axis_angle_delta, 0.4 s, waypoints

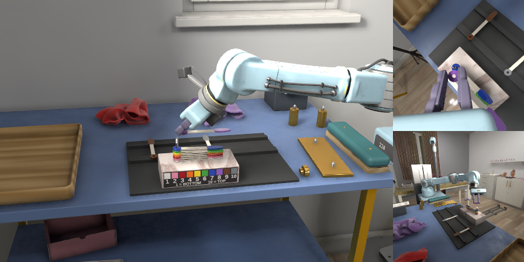R 826 135 143, 55 -36 -75, -55 -83 0, 19. Camera 960 1059 547, -16 -90 -41, -99 17 1

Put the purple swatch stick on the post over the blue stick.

position: 1.3 -0.6 -0.6; rotation: -0.20 -0.93 0.30 3.3; gripper: 1.3
